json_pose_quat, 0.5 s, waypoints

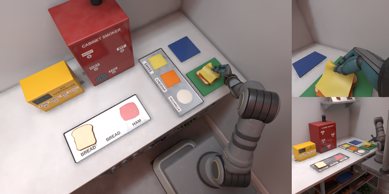R 454 -340 73, 77 23 -60, 28 -96 -1, 0, tips 13 29 105, 14 42 105, 5 38 54. Base. Camera 229 239 871, 32 -20 -93, -53 -85 -1
{"arm": {"position": [0.454, -0.340, 0.073], "rotation": [0.069, -0.885, -0.121, -0.443], "gripper": 0.000, "thumb": [0.013, 0.029, 0.105], "index": [0.014, 0.042, 0.105], "middle": [0.005, 0.038, 0.054]}, "base": [0.000, 0.000, 0.000]}

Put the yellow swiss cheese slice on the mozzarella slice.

{"arm": {"position": [0.454, -0.342, 0.071], "rotation": [0.061, -0.885, -0.124, -0.445], "thumb": [0.013, 0.038, 0.103], "index": [0.015, 0.036, 0.103], "middle": [0.005, 0.038, 0.055]}}
